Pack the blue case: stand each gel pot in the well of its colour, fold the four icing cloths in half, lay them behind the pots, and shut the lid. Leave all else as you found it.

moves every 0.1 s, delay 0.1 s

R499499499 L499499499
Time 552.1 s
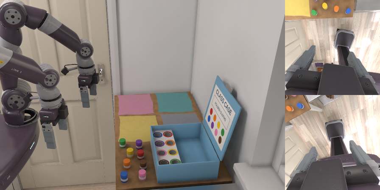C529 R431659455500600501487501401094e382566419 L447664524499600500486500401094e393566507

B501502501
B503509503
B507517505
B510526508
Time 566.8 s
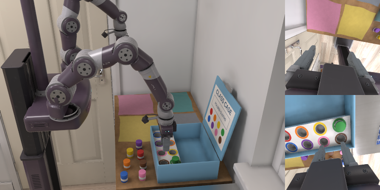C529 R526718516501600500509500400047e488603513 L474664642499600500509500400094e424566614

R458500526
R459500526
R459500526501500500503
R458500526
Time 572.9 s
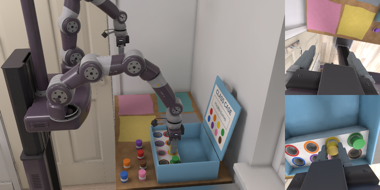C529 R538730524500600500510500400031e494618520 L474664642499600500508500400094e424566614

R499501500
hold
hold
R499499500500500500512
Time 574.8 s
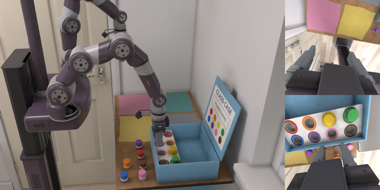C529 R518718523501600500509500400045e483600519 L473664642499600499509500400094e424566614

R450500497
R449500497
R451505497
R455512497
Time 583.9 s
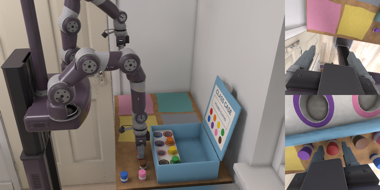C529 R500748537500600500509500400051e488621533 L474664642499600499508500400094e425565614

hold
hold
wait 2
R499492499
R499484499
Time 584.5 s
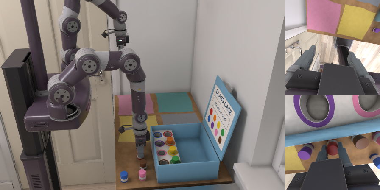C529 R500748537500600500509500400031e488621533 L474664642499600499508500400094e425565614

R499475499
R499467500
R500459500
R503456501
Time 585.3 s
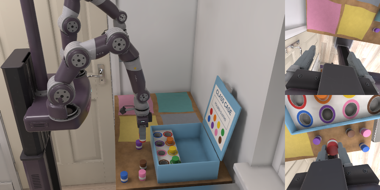C529 R504720539500600500509500400031e478598530 L473664642499600500509500400094e425565614

R537489523
R538495524
R538498524500500499500
R537501523
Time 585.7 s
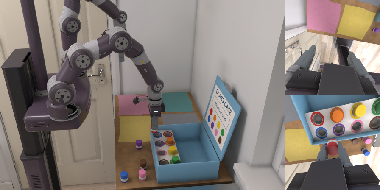C529 R519714549499600500509500400031e481600534 L474664642499600500508500400094e425565614

R531509520
R524517516
R514522509
R506522503
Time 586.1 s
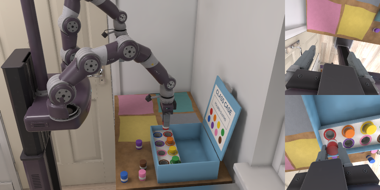C529 R533718558499600500509500400031e487611539 L474664642500600500508500400094e425565614

R501517500
R499511499
R498506499
R499501499
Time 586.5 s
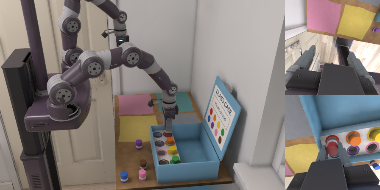C529 R534726559500600500509500400031e490618540 L474664642499600499508500400094e424565614

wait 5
R499499499
hold
hold
hold
R498500499
R498503499
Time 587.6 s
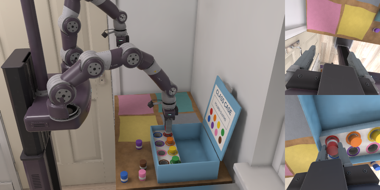C529 R534726559500600500509500400031e490618540 L474664642499600499508500400094e425565614

R499506499
R499509499
R499509500
R499507500
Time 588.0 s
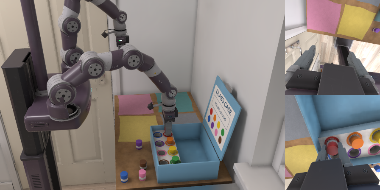C529 R534730559500600500509500400031e490620541 L474664642499600499508500400094e425565614

R499504499
R499502499
R499500499
hold
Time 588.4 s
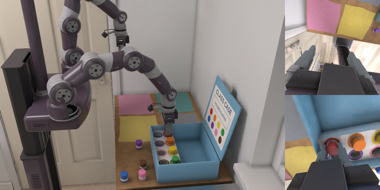C529 R534732559500600500509500400031e491622541 L474664642499600499508500400094e425565614

hold
R499499499500500500510
R499499499500500500509
hold
hold
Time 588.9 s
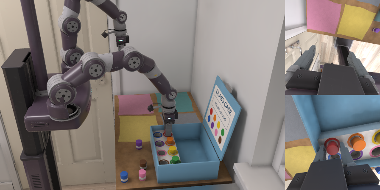C529 R534732559500600500509500400040e491622541 L474664642499600499508500400094e425565614

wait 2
R499492499
R499484499
R498474499
R495468499500500500503
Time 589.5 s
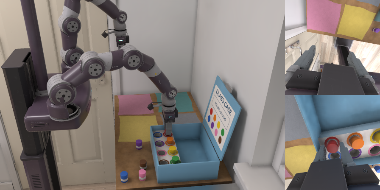C529 R534729559500600500509500400040e490620540 L474664642499600499508500400094e425565614

R482471498
R467480497
R458489497
R454496497500500501506
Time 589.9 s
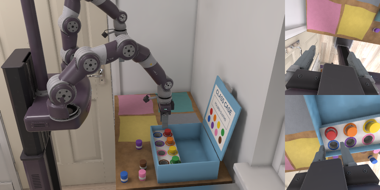C529 R527717558501600500509500400043e484607540 L474664642499600499508499400094e425565614

R453499497500500501500
R453502497
R457510496
R464520497
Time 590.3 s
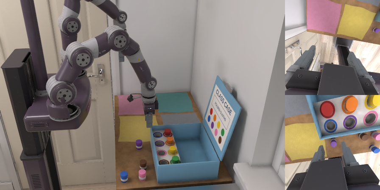C529 R508717557501600500509500400049e476599540 L474664642499600499508499400094e425565614

R477532498
R490541499500500501503
R498542500
R499538500501500500500
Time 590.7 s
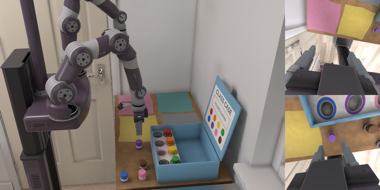C529 R498730556500600500509500400052e477607544 L473664642500600500508500400094e425565614

R499531499
R499525499
R499518499
R499511499
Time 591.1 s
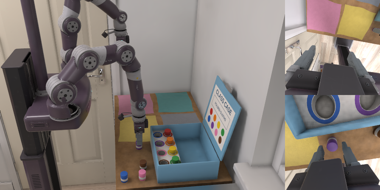C529 R498744556499600500509500400052e482619547 L474664642499600499508500400094e425565614

R500505499
hold
hold
R499499499500500499471
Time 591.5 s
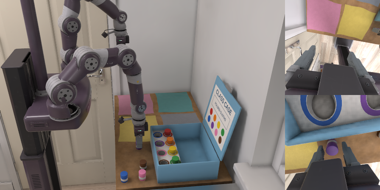C529 R498747556500600500509500400052e483622547 L474664642499600499508500400094e425565614

hold
R499499500500500500500
hold
hold
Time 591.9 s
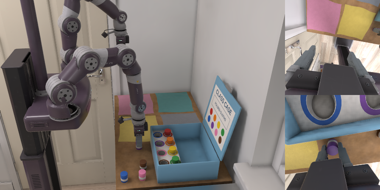C529 R498747556500600500509500400031e483622547 L474664642499600499508500400094e425565614

hold
hold
R499493499
R499485499
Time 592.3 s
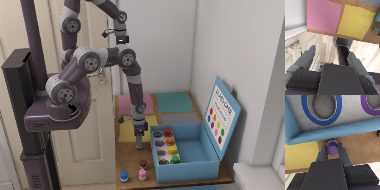C529 R498747556500600500509500400031e483622547 L474664642499600499508500400094e425565614

R499474499
R499466499
R499460499
R499456498
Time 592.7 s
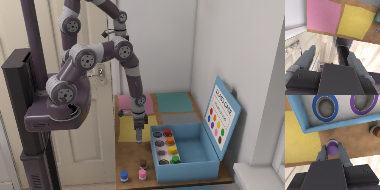C529 R498735556501600500509500400031e480613546 L474664642499600499508499400094e425565614

R502455496
R508457493
R518466487
R528476481
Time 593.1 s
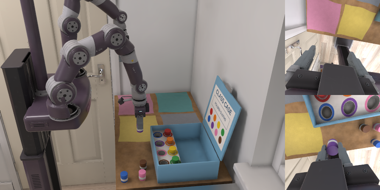C529 R500717555501600501509501400031e473598541 L473664642499600499508499400094e425565614

R535488477
R538496475
R536502476
R531507479
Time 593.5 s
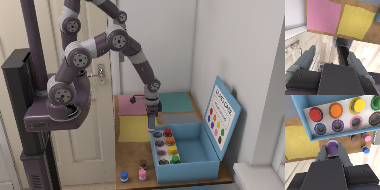C529 R515713545499600501509501400031e478597533 L474664642499600499508499400094e425565614

R520516486
R510523493
R503524497
R500520499
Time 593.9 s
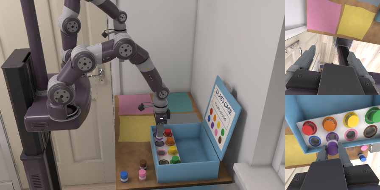C529 R523720541499600500509501400031e484604530 L474664642500600500508500400094e425565614

R499514500
R498509500
hold
R499501499
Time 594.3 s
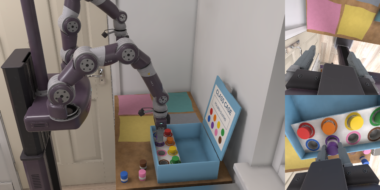C529 R523726541500600500509500400031e487609530 L474664642499600499508500400094e425565614

hold
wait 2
R499500500
R499503500
R499506499
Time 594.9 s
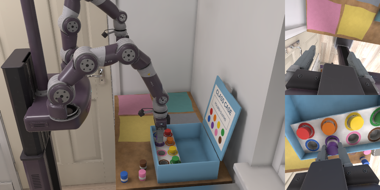C529 R523727541500600500509500400031e487610530 L474664642499600499508500400094e425565614

R499508499
R499509499
R499507500
R499504500
